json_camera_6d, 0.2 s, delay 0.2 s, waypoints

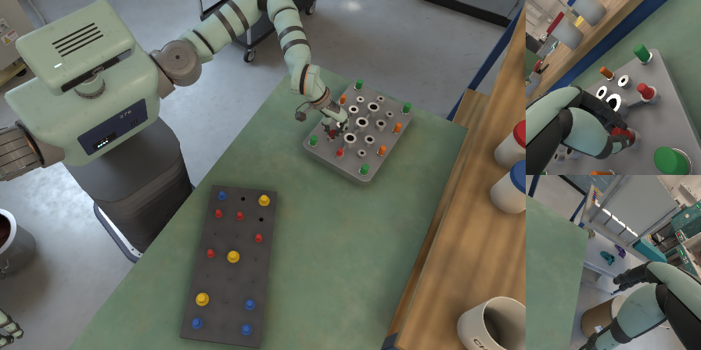R -381 192 548, -1 51 86, 51 74 -44, 81, tips 13 -10 103, 18 89 104, 3 90 105. L 199 -123 1054, 0 51 86, -99 -14 8, 5, tips 13 -30 104, 20 -46 105, 6 -48 105. Base. Camera 908, 1 -51 -86
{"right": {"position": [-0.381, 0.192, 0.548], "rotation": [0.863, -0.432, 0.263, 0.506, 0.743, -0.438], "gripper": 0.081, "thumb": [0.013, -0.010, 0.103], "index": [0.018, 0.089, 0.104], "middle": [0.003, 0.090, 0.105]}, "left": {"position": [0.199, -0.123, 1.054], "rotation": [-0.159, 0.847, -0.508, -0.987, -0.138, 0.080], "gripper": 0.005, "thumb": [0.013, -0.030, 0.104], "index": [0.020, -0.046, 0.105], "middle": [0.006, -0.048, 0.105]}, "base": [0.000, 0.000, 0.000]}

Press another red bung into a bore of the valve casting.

{"right": {"position": [-0.380, 0.193, 0.548], "rotation": [0.862, -0.432, 0.264, 0.506, 0.747, -0.431], "gripper": 0.081, "thumb": [0.013, -0.010, 0.103], "index": [0.018, 0.089, 0.104], "middle": [0.003, 0.090, 0.105]}, "left": {"position": [0.198, -0.115, 1.066], "rotation": [-0.167, 0.845, -0.508, -0.986, -0.153, 0.071], "gripper": 0.000, "thumb": [0.014, -0.041, 0.100], "index": [0.018, -0.040, 0.103], "middle": [0.005, -0.042, 0.102]}, "base": [0.000, 0.000, -0.001]}
